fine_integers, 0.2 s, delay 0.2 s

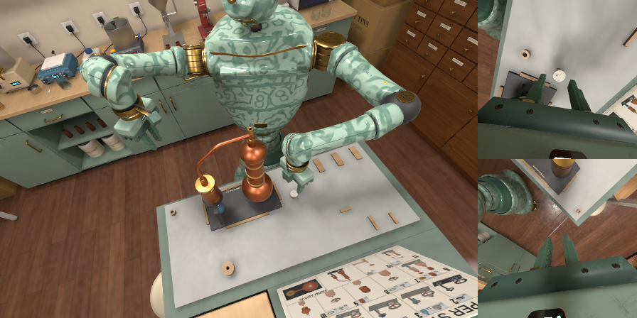R 458 -286 345, 0 -1 -100, 98 -21 0, 22. L 461 134 95, 7 3 -100, 79 60 7, 44. Base. Camera 817 58 804, -54 -16 -83, -9 99 -13
45798,-28600,34499,24371,19781,-122,2151,46094,13382,9495,13741,27708,862,4391,0,0,0

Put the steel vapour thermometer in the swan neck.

45782,-28592,34504,24374,19786,-131,2151,47804,13473,7854,13753,28061,131,4391,1,10,0
